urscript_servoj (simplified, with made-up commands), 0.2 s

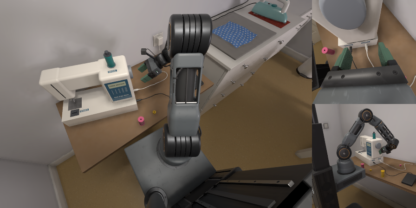R joints 30 31 110 57 71 40, 475 -64 162, 22 79 -57, 96 -27 0, 70. Torso joints 454. Base. Camera -2 132 705, 44 -26 -86, -51 -86 0
servoj([0.5166, 0.5331, 1.9279, 0.9959, 1.2434, 0.6985])
rq_move(66)
set_torso([0.454])
set_base([0.000, 0.000, 0.0000])

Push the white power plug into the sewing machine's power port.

servoj([0.5279, 0.5082, 1.9189, 0.9788, 1.2708, 0.7242])
set_base([0.000, 0.000, 0.0003])
